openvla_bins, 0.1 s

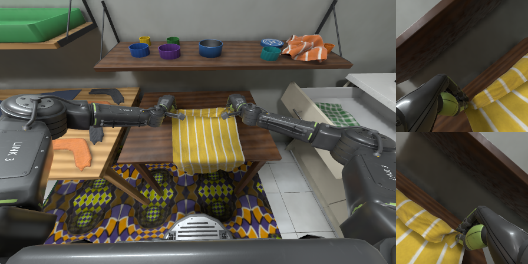R 171 -138 728, -8 13 99, -13 -98 12, 0, tips 14 36 125, 22 50 125, 4 51 126, -13 48 122, -27 49 110. L -132 -133 727, 7 14 99, -10 99 -13, 0, tips 13 -39 125, 22 -49 125, 4 -50 125, -13 -47 122, -27 -49 109. Base. Head -1 50. Camera 1327, 0 -64 -77

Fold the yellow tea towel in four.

128 128 127 128 128 128 0 128 128 128 128 128 128 128 128 128 128 128 128 128 128 128 128 128 127 128 128 128 0 128 128 128 128 128 128 128 128 128 128 128 128 128 128 128 132 128 128 128 128
